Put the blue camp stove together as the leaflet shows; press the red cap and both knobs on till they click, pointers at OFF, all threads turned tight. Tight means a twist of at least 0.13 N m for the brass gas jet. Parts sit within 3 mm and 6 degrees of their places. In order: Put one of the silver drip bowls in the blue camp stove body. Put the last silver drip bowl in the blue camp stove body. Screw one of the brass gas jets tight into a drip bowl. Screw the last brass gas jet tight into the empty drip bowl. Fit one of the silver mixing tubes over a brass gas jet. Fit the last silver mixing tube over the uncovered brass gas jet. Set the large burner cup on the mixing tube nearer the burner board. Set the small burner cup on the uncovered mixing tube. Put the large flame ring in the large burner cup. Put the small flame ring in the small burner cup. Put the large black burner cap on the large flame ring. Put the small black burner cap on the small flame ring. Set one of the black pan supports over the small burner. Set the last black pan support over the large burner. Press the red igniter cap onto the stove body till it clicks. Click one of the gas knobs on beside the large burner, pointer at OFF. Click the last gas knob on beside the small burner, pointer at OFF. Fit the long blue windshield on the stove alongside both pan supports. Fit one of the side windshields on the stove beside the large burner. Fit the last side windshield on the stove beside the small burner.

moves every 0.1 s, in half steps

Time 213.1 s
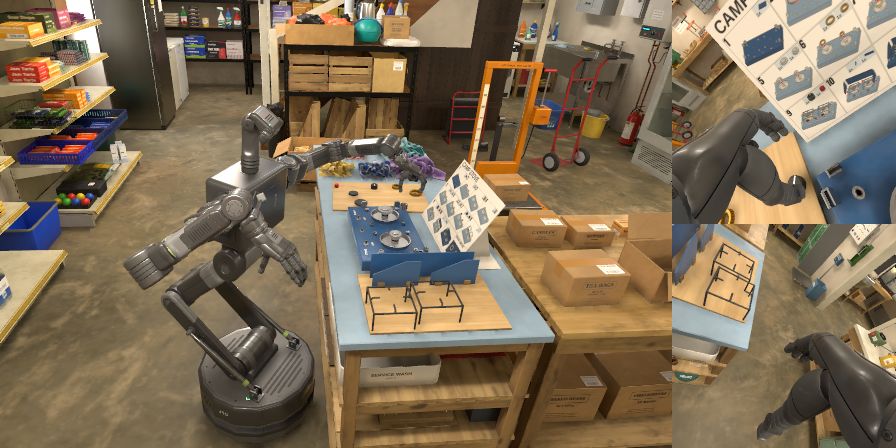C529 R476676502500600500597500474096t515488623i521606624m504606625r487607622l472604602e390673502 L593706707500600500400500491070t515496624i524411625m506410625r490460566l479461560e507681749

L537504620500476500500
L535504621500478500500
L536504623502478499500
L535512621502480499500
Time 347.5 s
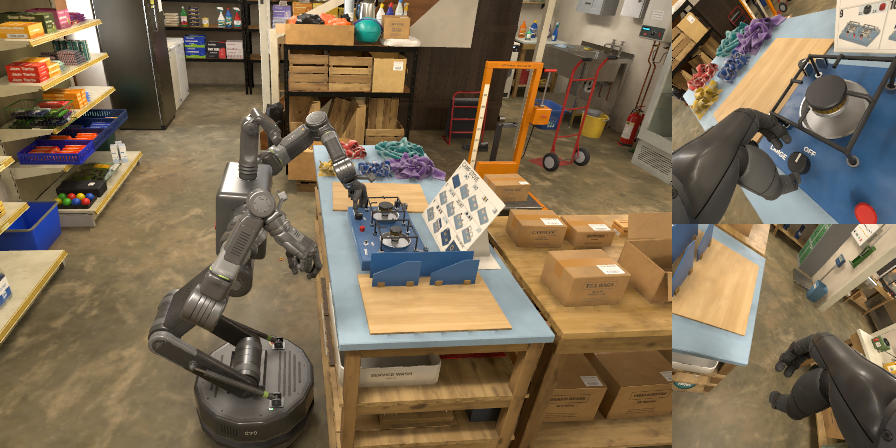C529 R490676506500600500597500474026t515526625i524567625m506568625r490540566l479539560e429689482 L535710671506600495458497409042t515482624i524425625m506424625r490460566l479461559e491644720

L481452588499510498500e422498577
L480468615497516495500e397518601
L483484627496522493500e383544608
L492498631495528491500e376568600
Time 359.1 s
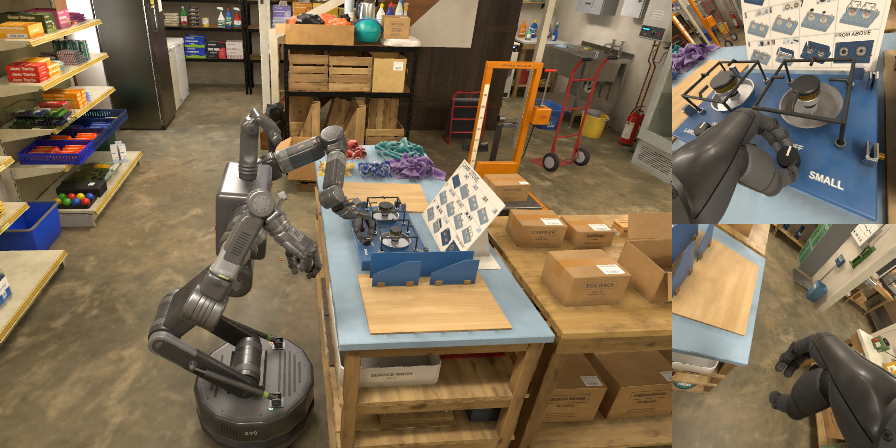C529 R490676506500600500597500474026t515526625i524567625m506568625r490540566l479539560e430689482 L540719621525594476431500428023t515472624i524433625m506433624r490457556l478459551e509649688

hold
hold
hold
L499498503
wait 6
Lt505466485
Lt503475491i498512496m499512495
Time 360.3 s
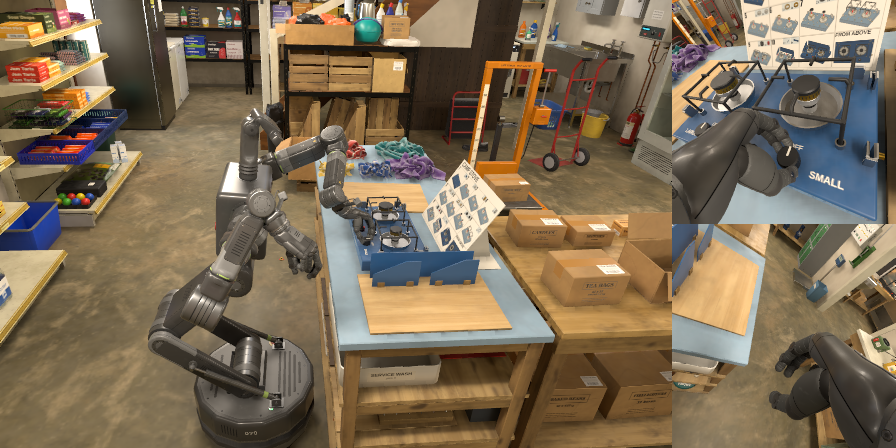C529 R490676506500600500597500474026t515526625i524567625m506568625r490540566l479539560e430689482 L541718621525594477431500427024t515472624i524433625m506433624r490457556l478459551e509648688

Lt501493498i499504499m500504499
Lt500501500i500499500m500499500
Lt500501500i500499500m501498500
Lt500501500i500498500m500498500
Lt500501500i500498500m500498500
Lt500506500i500495500m500495500r500501502l500501502
L501500502i500495500m500495500
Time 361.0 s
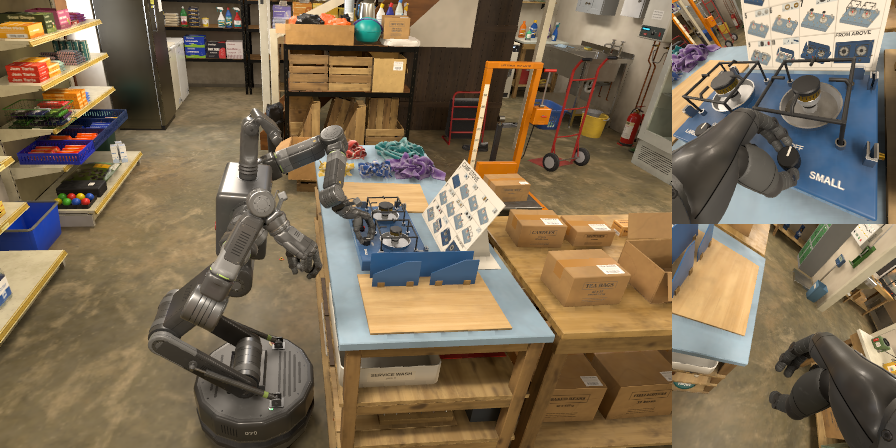C529 R490676506500600500597500474026t515526625i524567625m506568625r490540566l479539560e430689482 L540718621525594477431500427032t515476624i524429625m506430625r490458557l478459552e509648688

Lt500504500i500497500r500502506l500502505
Lt500501500i500501500m500500501r500501504l500501503
Li500501500
Lr500500502l501500502
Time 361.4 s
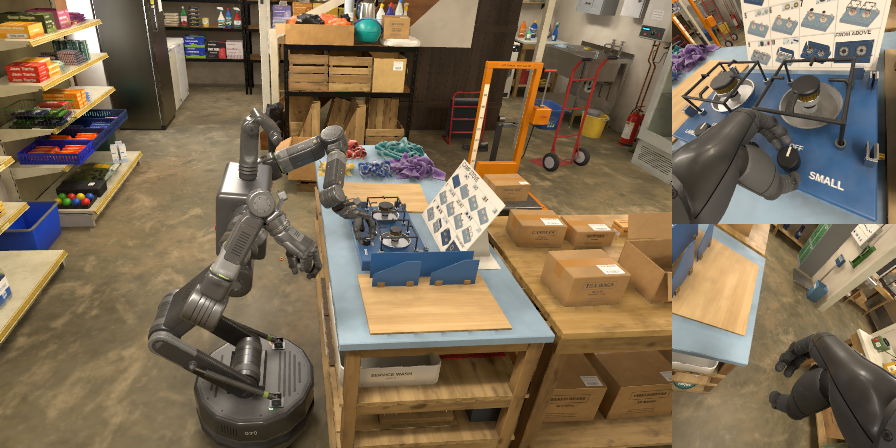C529 R490676506500600500597500474026t515526625i524567625m506568625r490540566l479539560e429689482 L541718621525594477431500427038t515480624i524427625m506427626r490460563l478461557e509648688

Lt500499500r500500502
Lr500500502
L499498503r500500502l500500502
L499488503r500500502
L499478503r500500502
L501472502
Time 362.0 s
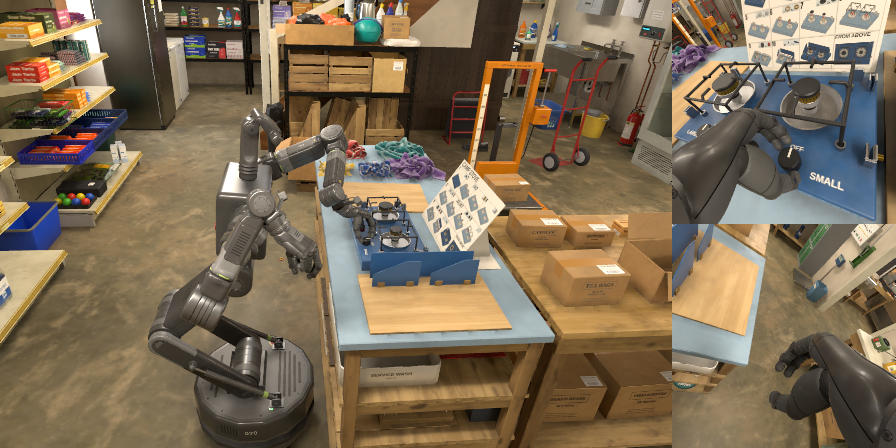C529 R490676506500600500597500474026t515526625i524567625m506568625r490540566l479539560e429689482 L540716621525594477431500427037t515479624i524427625m506427626r490460565l478461559e508648688

L499468505
L491460520
L481454542
L470454574e463470574
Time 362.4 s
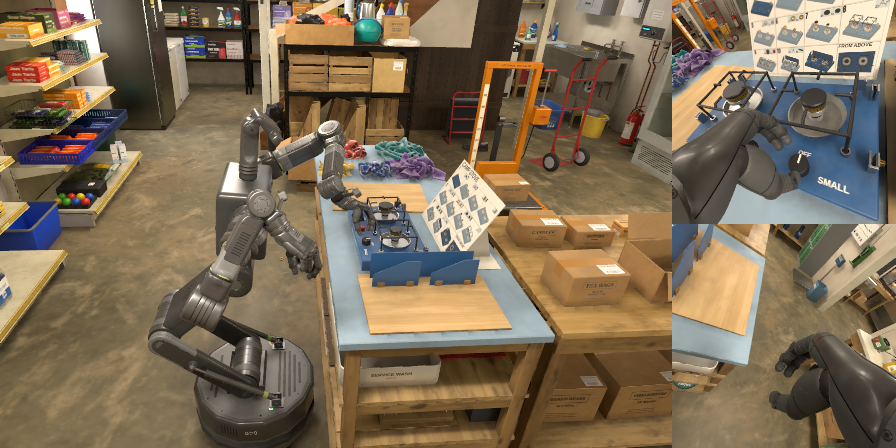C529 R490676506500600500597500474026t515526625i524567625m506568625r490540566l479539560e430689482 L539709624525594477431500427037t515479624i524427625m506427626r490460566l478461559e505644693

Re491498501 L461460598e451474597
L463464613e440484610
L470466618e432496616
L484468617e424508615
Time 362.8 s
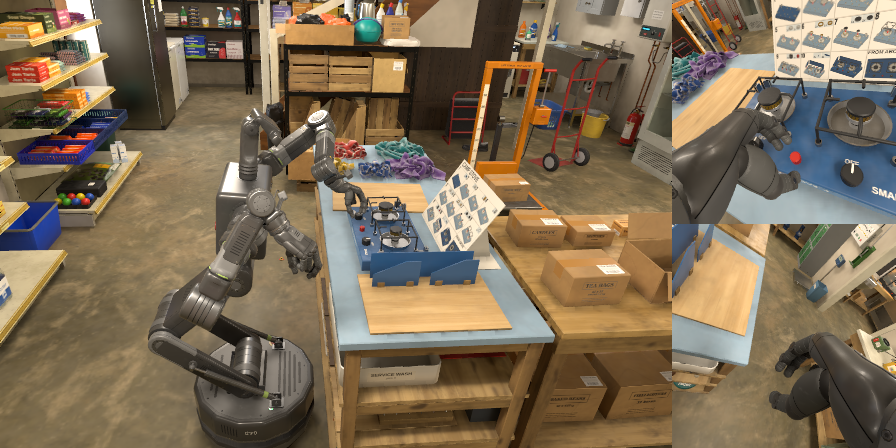C529 R490676506500600500597500475026t515526625i524567625m506568625r490540566l479539560e428688482 L532702645525594476431500428037t515479624i524427625m506427626r490460566l478461559e494641714

L495468617e416518613
L510468618e413528601
L520466619e411536593
L530468617e418540577
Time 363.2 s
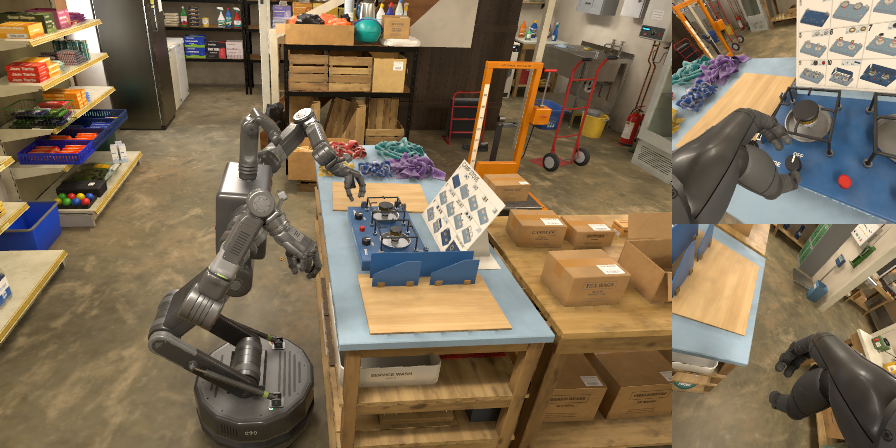C529 R490676506500600500597500474026t515526625i524567625m506568625r490540566l479539560e428689482 L533695668525594476431500428037t515479624i524427625m506427626r490460566l478461559e477646735

L539468612e426538563
L545472599e444530543
L544476585
L535484558
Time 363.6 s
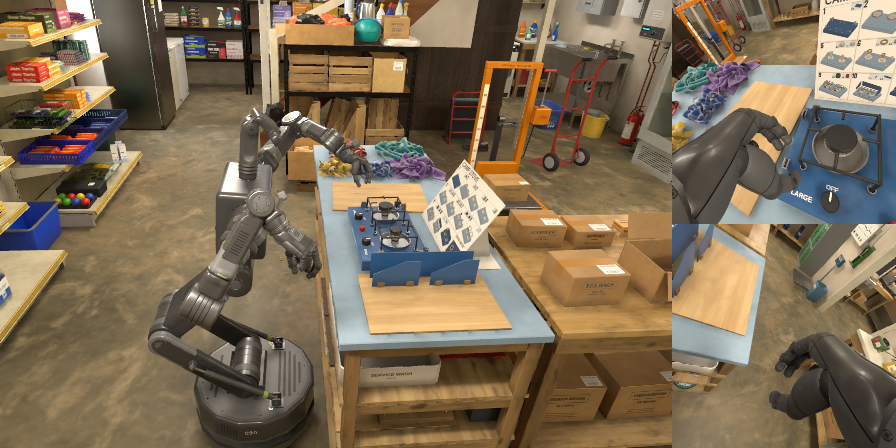C529 R490676506500600500597500474026t515526625i524567625m506568625r490540566l479539560e428689482 L540690688524594476431499428037t515479624i524427625m506427626r490460566l478461559e465652745

L524490537
L512496516
hold
hold
hold
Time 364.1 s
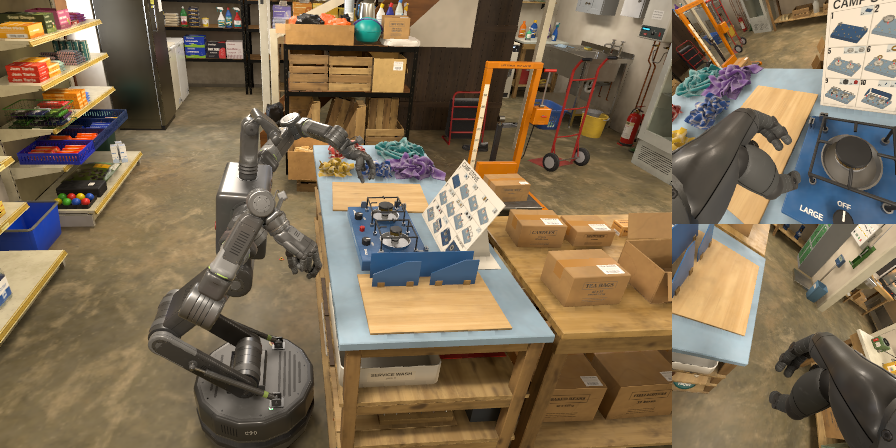C529 R490676506500600500597500474026t515526625i524567625m506568625r490540566l479539560e428689482 L543689692525594476431500428037t515479624i524427625m506427626r490460566l478461559e464654746

hold
hold
L502500499
hold
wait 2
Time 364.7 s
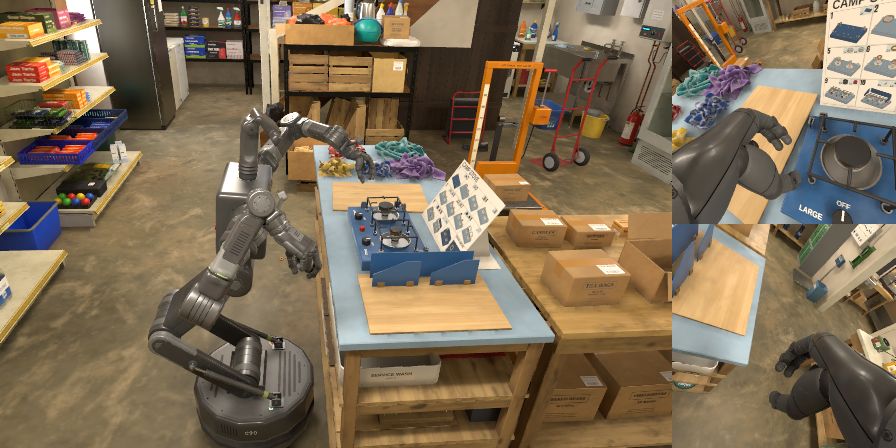C529 R490676506500600500597500474026t515526625i524567625m506568625r490540566l479539560e428689482 L543689692525594477431500428037t515479624i524427625m506427626r490460566l478461559e464654746

B500499499
B501494495
B504486488
B506476480
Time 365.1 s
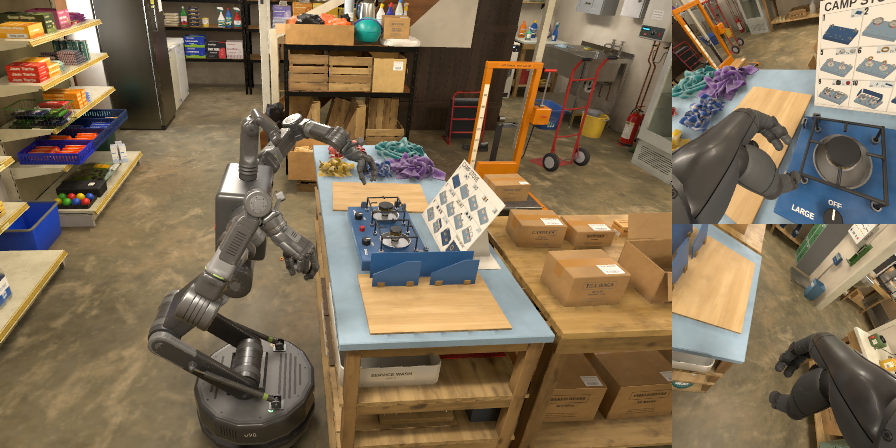C529 R488675502500600500596500472026t515526625i524567625m506568625r490540566l479539560e427689480 L546689687524594475429500429037t515479624i524427625m506427626r490460566l478461559e467654742

B508466472
B510457464
B512451458
B512445454
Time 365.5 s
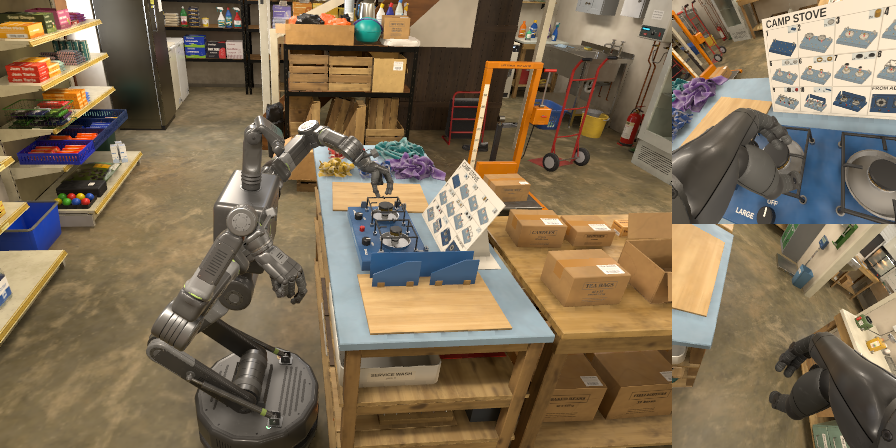C529 R481676476500600500592500461026t515526625i524567625m506568625r490540566l479539560e418689464 L559689653521594473422500438037t515479624i524427625m506427626r490460566l478461559e485653721

B513440450
B513437448
B514436447
B513437447
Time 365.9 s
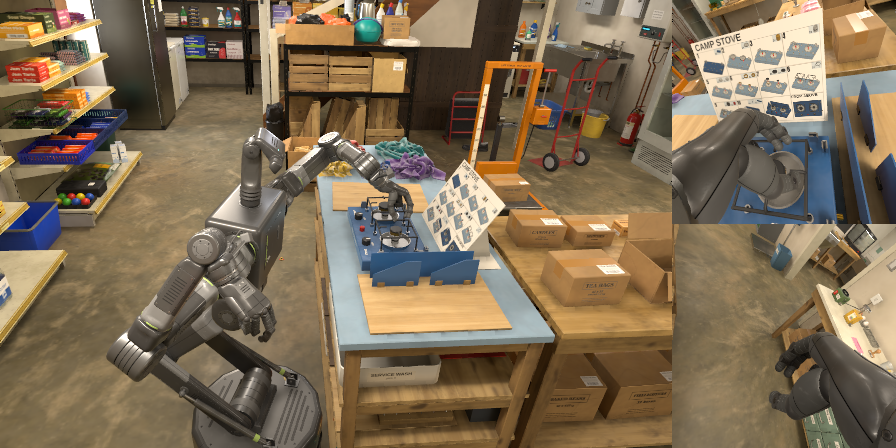C529 R466676443500600500585500448026t515526625i524567625m506568625r490540566l479539560e402689441 L570689606517594470413500450037t515479624i524427625m506427626r490460566l478461559e507654685

B513439448
B512443452
B512448457
B510455462
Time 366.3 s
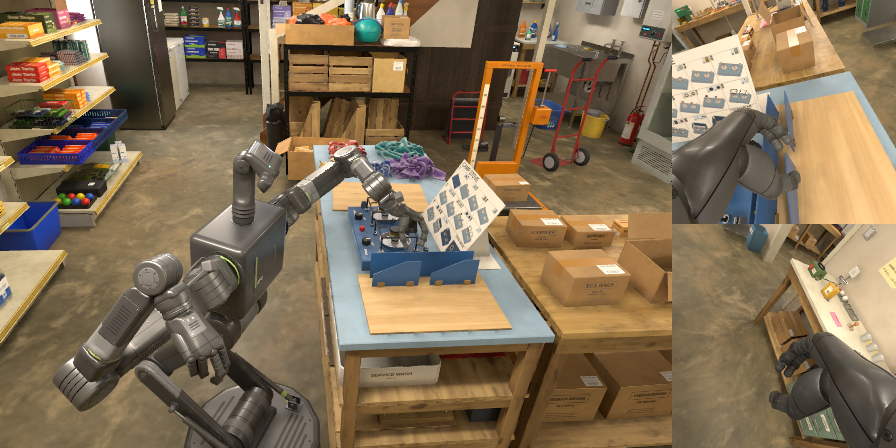C529 R447676416500600501577500436026t515526625i524567625m506568625r490540566l479539560e384689422 L574689562513594469407500463037t515479624i524427625m506427626r490460566l478461559e523654649

B509463468
B507471475
B505481484
B502491492
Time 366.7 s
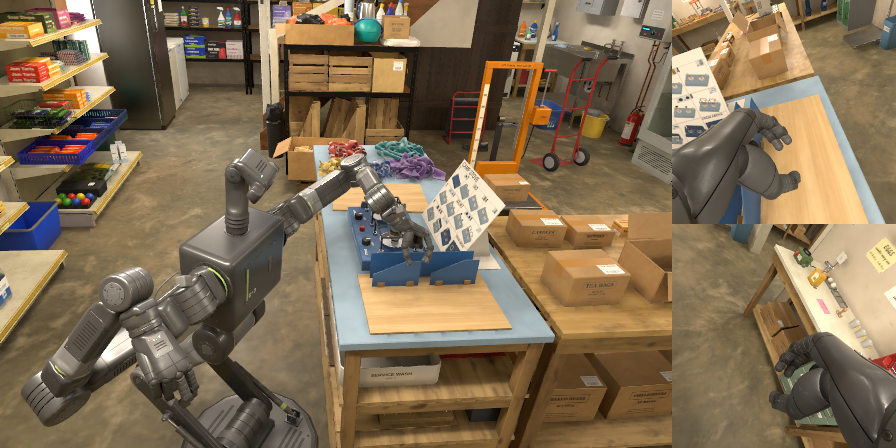C529 R438676404500600500573500431026t515526625i524567625m506568625r490540566l479539560e373688414 L573689542510594468405500469037t515479624i524427625m506427626r490460566l478461559e529654629

hold
hold
hold
hold
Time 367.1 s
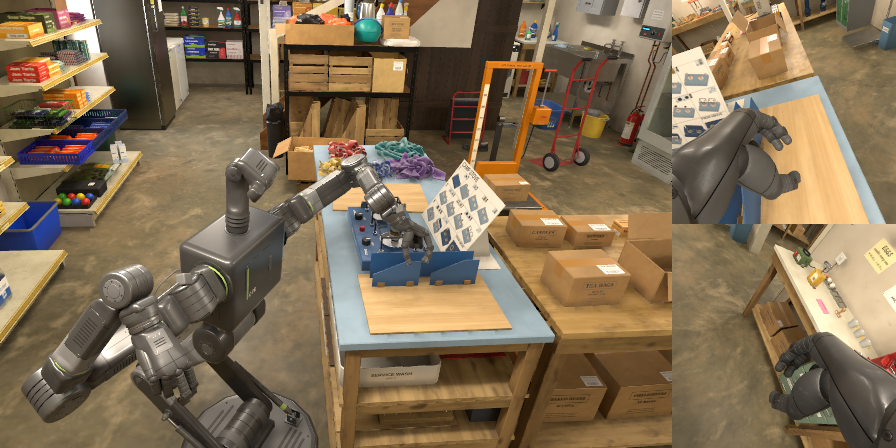C529 R438676405500600500573500431026t515526625i524567625m506568625r490540566l479539560e372688414 L573689543510594467405500469037t515479624i524427625m506427626r490460566l478461559e529654628

hold
hold
hold
hold
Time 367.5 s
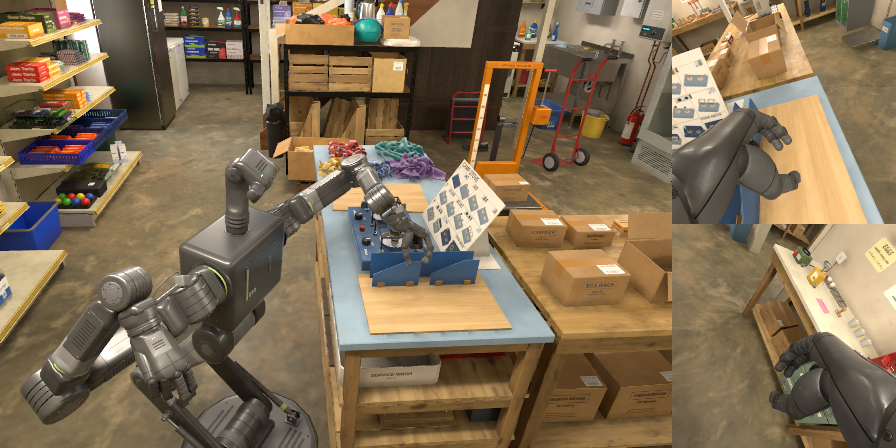C529 R437676405500600500573500431026t515526625i524567625m506568625r490540566l479539560e372689414 L573689542510594468405500469037t515479624i524427625m506427626r490460566l478461559e529654628

L508502516503512501500t500496500i500503500m500505500
L515506533504526500500t500495500i500505500m500506500
L522510552509548499500m500506500
L526514563512566497500t500496500i500505500m500505500
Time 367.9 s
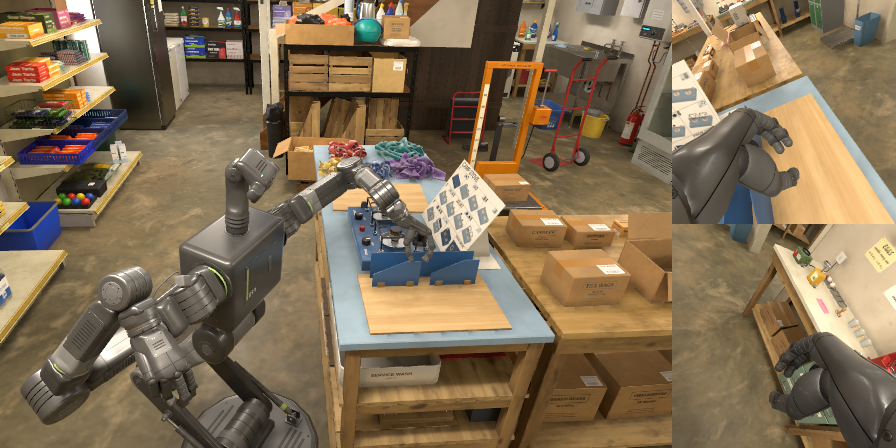C529 R437676405500600500573500431026t515526625i524567625m506568625r490540566l479539560e372689414 L576690549503595470400501492027t515475624i524432625m506433626r490460566l478461559e526659634

L527514565515578493500t500496500i500505500
L525512562514580492500t500497499i500501500m500503499
L524510556514582489500t501487496i499506498m500507497r500500498l501500499
L522510552512582488500t500499500i500501500m500501500r500501500l501500501
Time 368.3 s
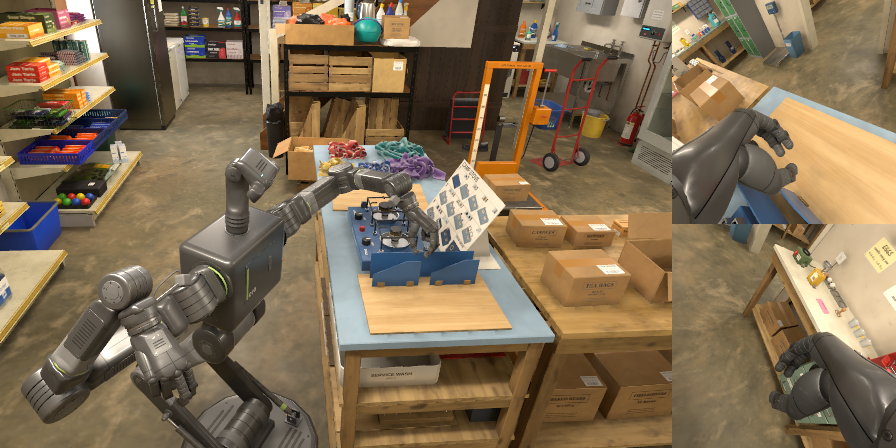C529 R437676405500600500573500431026t515526625i524567625m506568625r490540566l479539560e372689414 L580693562495598480411504545013t516466622i523437624m506439624r490460565l479461559e518668643

L522510552511582487500t500493499i499505499m500503499r500500499l500500499
L521510555510580485500t501489497i499506499m500504498r500500497l500500497
L521512555507580484500t499504502i500498501m500497501r500500501l500500501e501500497
L521514558504580484500t499508502l500500502
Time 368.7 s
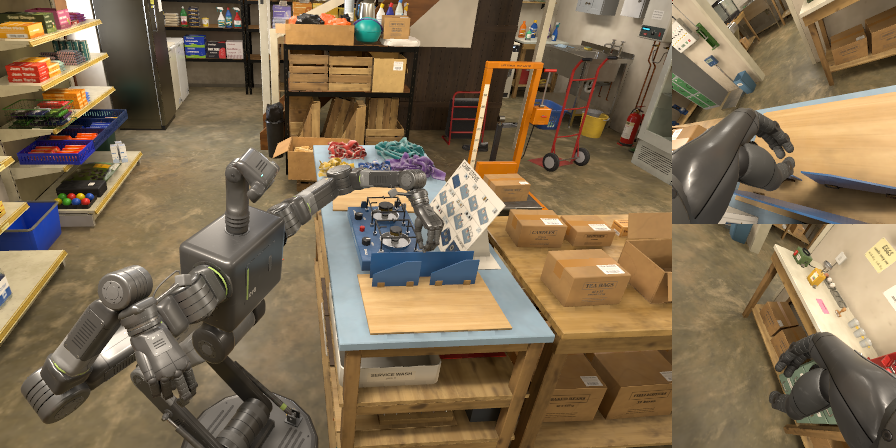C529 R437676405500600500573500431026t515526625i524567625m506568625r490540566l479539560e372689414 L584695573496599488447508585009t516463623i523439625m506439624r490460564l479461558e516671645

L523518561501580483500r500500502l500500502
L523526561502574485500r500500501
L518530545500554488500
L511530526500532493500
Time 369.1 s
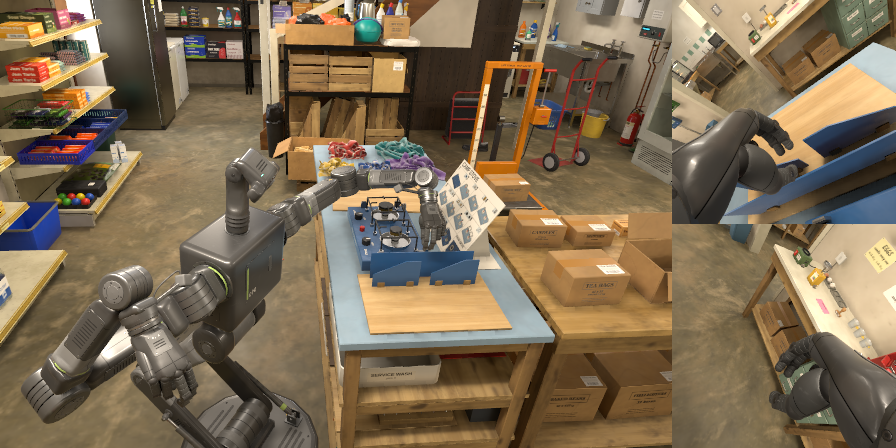C529 R438676405500600500573500431026t515526625i524567625m506568625r490540566l479539560e372689414 L588700583500599489488511599020t515471624i524436626m506436626r490460566l479461559e519671643

L503520510501514497500
L501506502
hold
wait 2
L500498512495498499500
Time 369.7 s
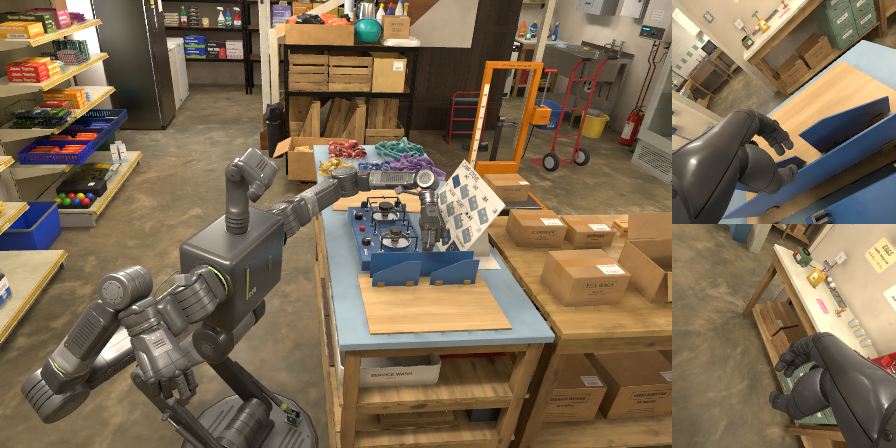C529 R437676405500600500573500431026t515526625i524567625m506568625r490540566l479539560e372689414 L588702584501599489492511599020t515471624i524436626m506436626r490460566l479461559e520671642

L499498522490496499500
L500500519
L500500507496498500500
hold
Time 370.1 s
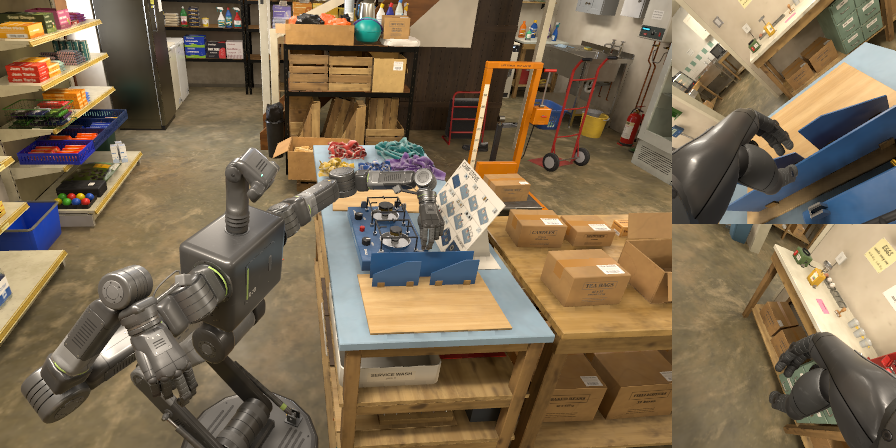C529 R437676405500600500573500431026t515526625i524567625m506568625r490540566l479539560e372689414 L587702587502599485490515598020t515471624i524436626m506436626r490460566l479461559e518673644

hold
hold
hold
L502512499
L502528499500502500500
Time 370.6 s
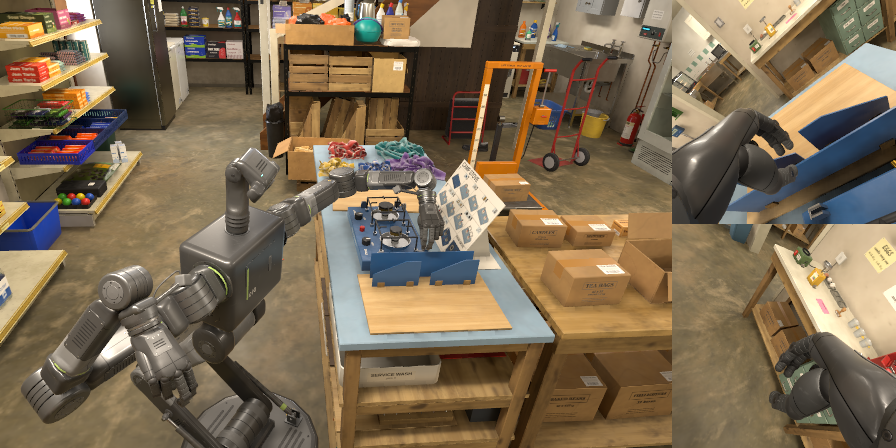C529 R437676405500600500573500431026t515526625i524567625m506568625r490540566l479539560e372689414 L587702587502599484490516598020t515471624i524436626m506436626r490460566l479461559e518673644

L502542499
L502544499t500497500i500504500m500503500
L502538499t500495500i500506500m500505500
L500526500i500506500m500506500
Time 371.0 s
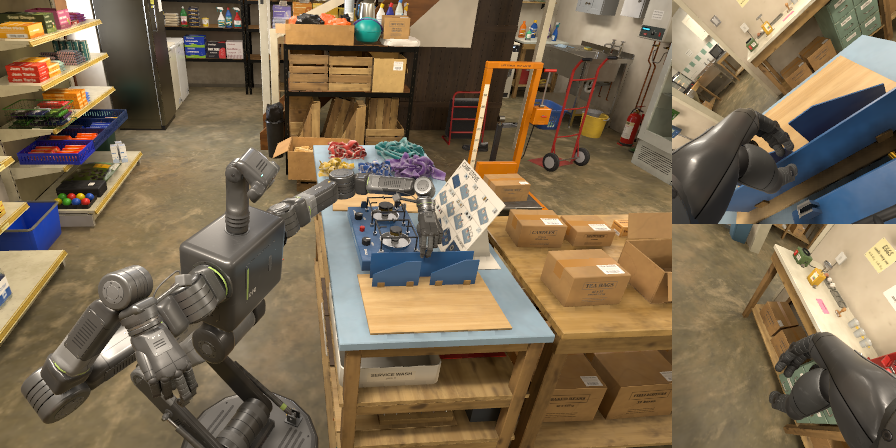C529 R438676405500600500573500431026t515526625i524567625m506568625r490540566l479539560e372689414 L588710587501599484491516598015t515468624i524439626m506438626r490460566l479461559e517674645

L500514500t500496500i500506500m500506500
Lt500496500i500506500m500506500
Lt500496500i500506499m500506499
Lt500496500i500506499m500506499
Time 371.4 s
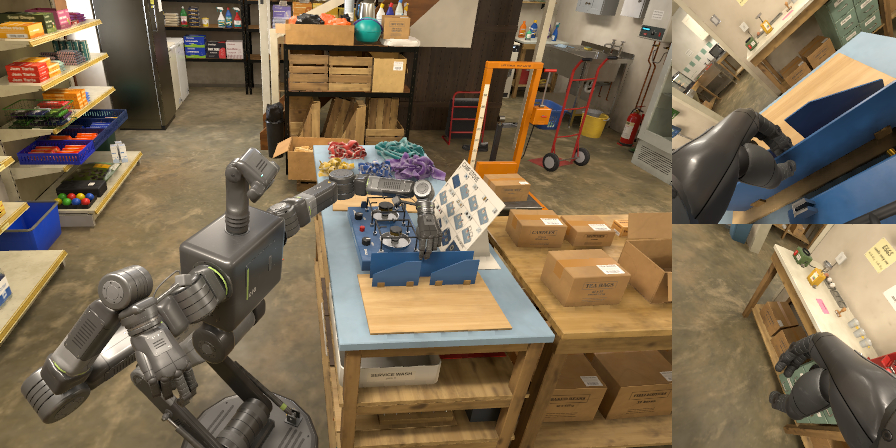C529 R437676405500600500573500431026t515526625i524567625m506568625r490540566l479539560e372689414 L587712587501599484491516598002t515463624i524446626m506446626r490460566l479461559e517675645

Lt500496500m500504500
Lt500498499i500501499m500501499
Lt501494498i499502499m500502498r500499498l500500499
L502500499i499503499r500500497l501500497
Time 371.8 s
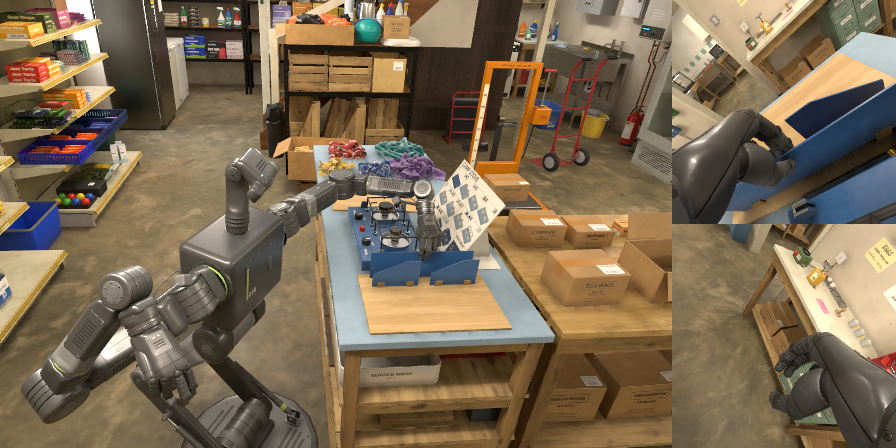C529 R437676405500600500573500431026t515526625i524567625m506568625r490540566l479539560e372689414 L587712587501599484491516598000t515462624i524447625m506447625r490460566l478461559e517675645

Lt501493498i499504499m500504498
Lr500500497
Lr500500497l500500498
L502492499r500500497l500500498
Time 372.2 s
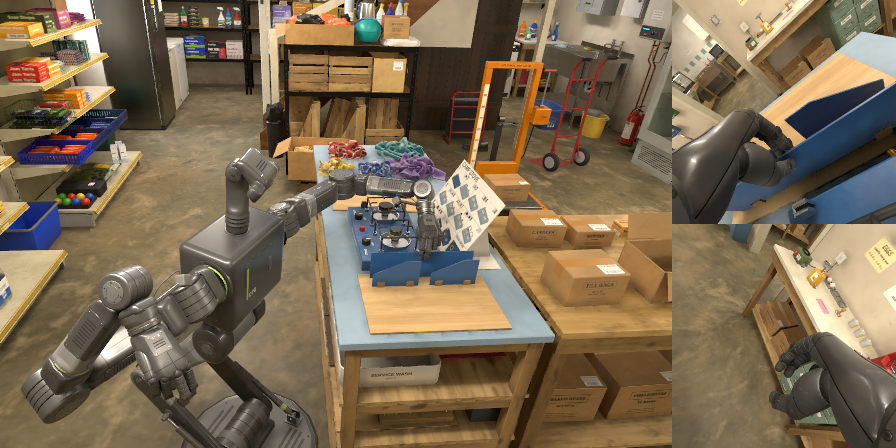C529 R437676405500600500573500431026t515526625i524567625m506568625r490540566l479539560e372689414 L587712587501599484491516598000t515462624i524447625m507447625r490460562l479461556e517675645

L502478499r500500497l500500498
L502462499
L500448500m499503499r500499498l500499498
L499442498
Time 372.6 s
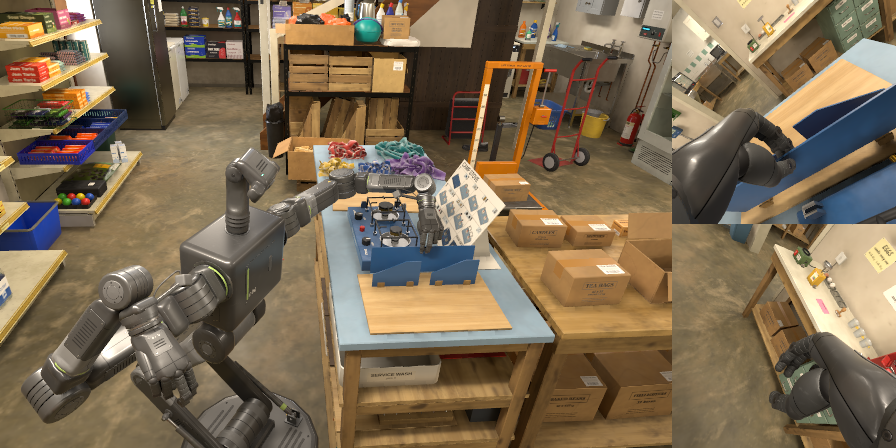C529 R438676405500600500573500431026t515526625i524567625m506568625r490540566l479539560e372689414 L588705587501599484491516598000t515462624i524448625m507447625r491460559l479460553e517674644

Re499500498 L499436498e506480494
L501448497r499498499
L502472499
hold
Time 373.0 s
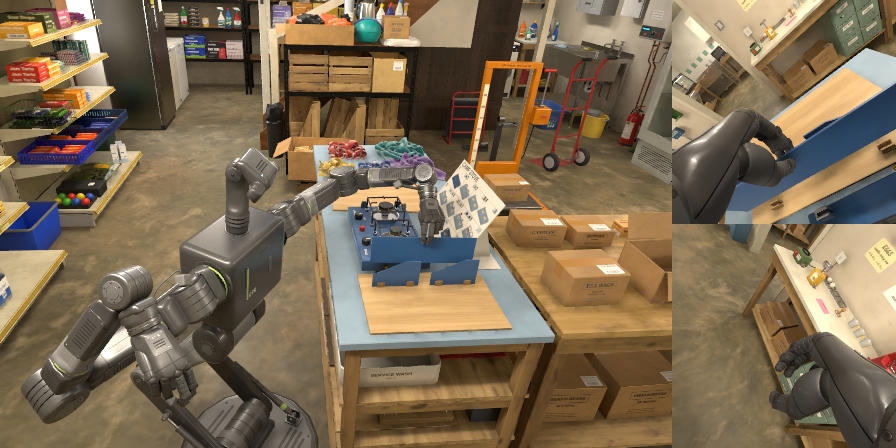C529 R437676405500600500573500431026t515526625i524567625m506568625r490540566l479539560e372689414 L587697587501599484491516598000t515462624i524448625m506447625r490458558l479460553e518671643

hold
L502498499
L502496499
L502484499
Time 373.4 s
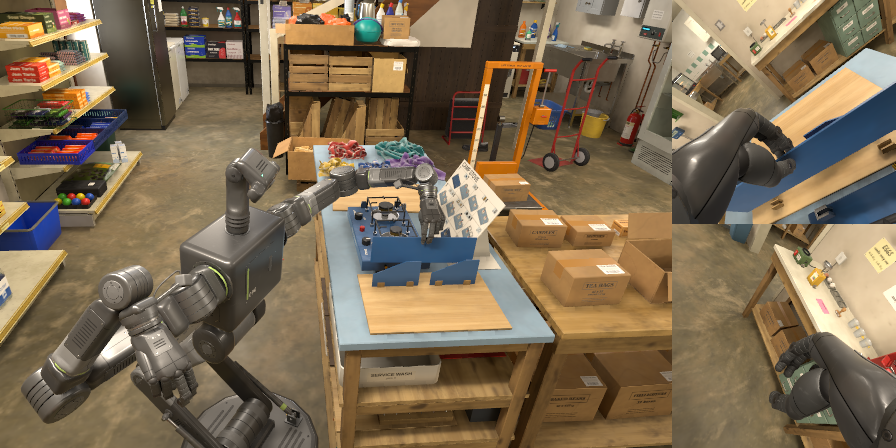C529 R438676405500600500573500431026t515526625i524567625m506568625r490540566l479539560e372689414 L588697587501599484491516598000t515462624i524448625m506447625r490458558l478460553e519671643

L500466500
L500436504
L500410512
L502392531
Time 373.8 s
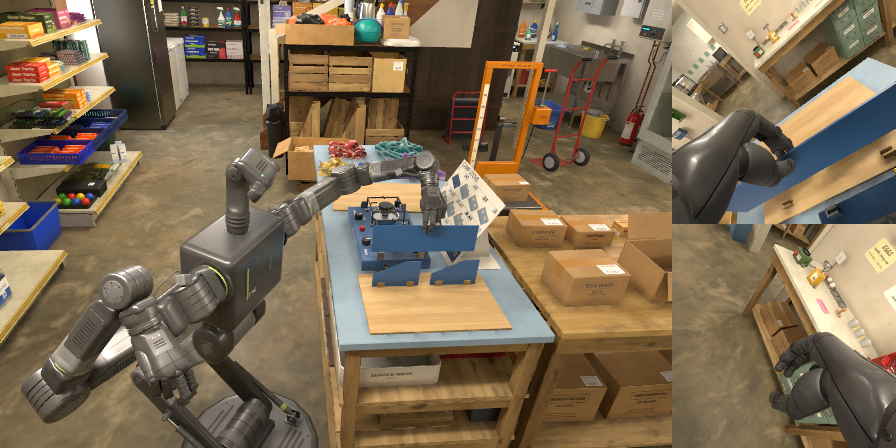C529 R438676405500600500573500431026t515526625i524567625m506568625r490540566l479539560e372689414 L588684589502599484491516598000t515462624i524448625m506447625r490458558l478460553e520668642

L503390552500496500500e512458481
L504412572502480499500
L503442582503460501500
L502472581503448501500
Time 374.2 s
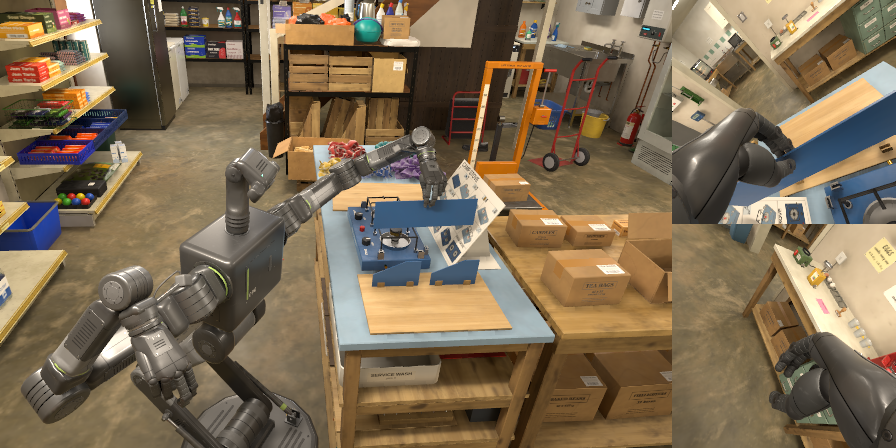C529 R438676405500600500573500431026t515526625i524567625m506568625r490540566l479539560e372688414 L588669603504599485474515595000t515462624i524448625m506447626r490458558l478460553e519663641

L501488572503444501500
L503500563503442501500
L502506557503442501500
L502508555503442501500
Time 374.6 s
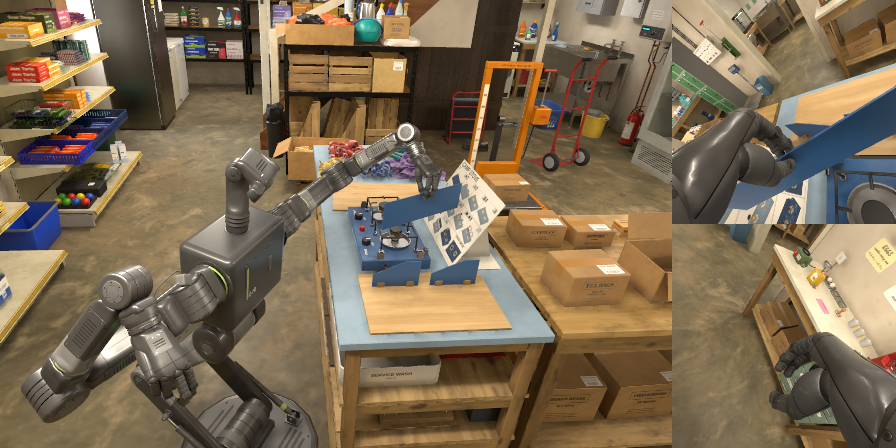C529 R437676405500600500573500431026t515526625i524567625m506568625r490540566l479539560e372688414 L589669616509599489439514578000t515462624i524448625m506447626r490458558l478460553e512669648

L503510552501442502500
L504512549501442502500
L504512549501442502500
L503512552503442501500
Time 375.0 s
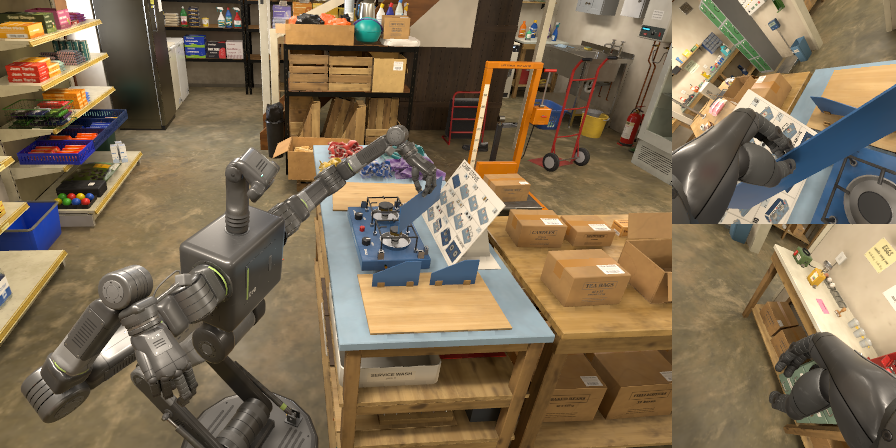C529 R437676405500600500573500431026t515526625i524567625m506568625r490540566l479539560e372688414 L589672627511599493413513548000t515462624i524448625m506447626r490458558l478460553e506675652

L503514552503442501500
L504520554501442502500
L503524556501442502500
L506536564501442502500
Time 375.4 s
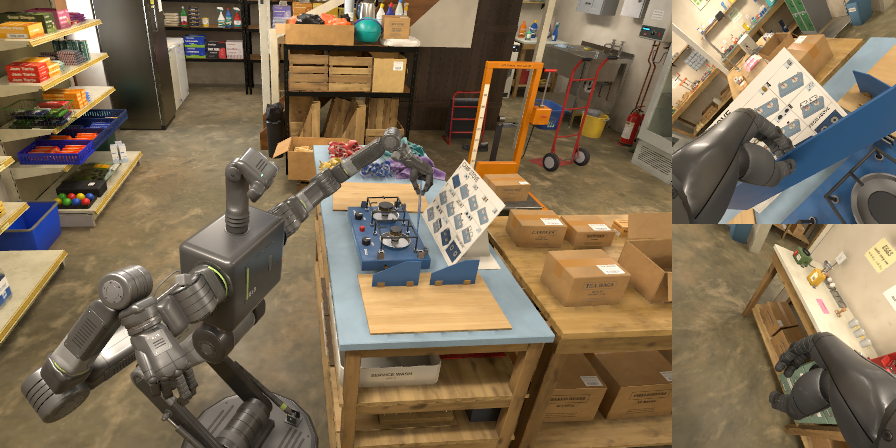C529 R437676405500600500573500431026t515526625i524567625m506568625r490540566l479539560e372688414 L589677639512599499401512510000t515462624i524448625m506447626r490458558l478460553e501679654

L504546565501448502500e480526505
L503560556501466502500e478530506
L504564542501484502500e476530507
L503552524e478524506
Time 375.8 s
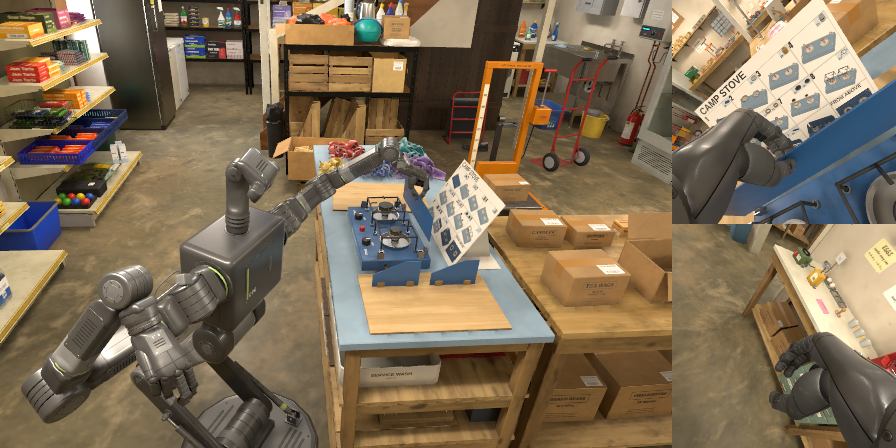C529 R438676405500600500573500431026t515526625i524567625m506568625r490540566l479539560e372689413 L590689650510599501401510489000t515462624i524448626m506448625r490458558l478460553e497684656

L501536509
L502516499
hold
hold
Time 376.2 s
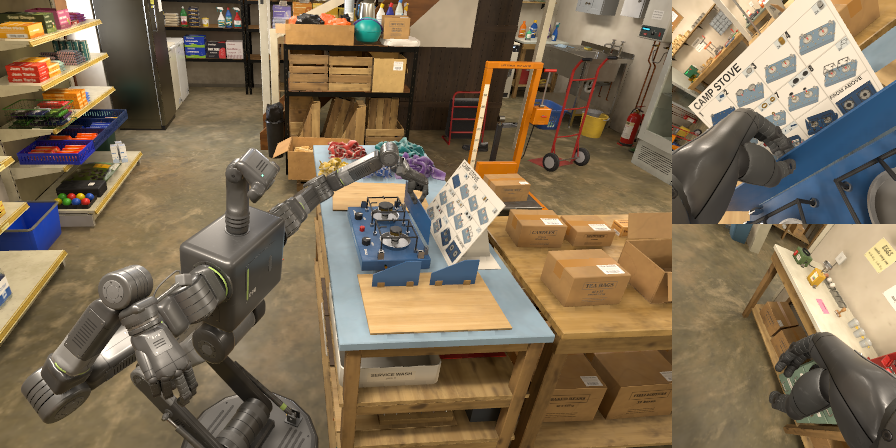C529 R437676405500600500573500431026t515526625i524567625m506568625r490540566l479539560e372689413 L590692650510599501401510490000t515462624i524448625m506448625r490458558l478460553e495686656

hold
hold
hold
L501496497
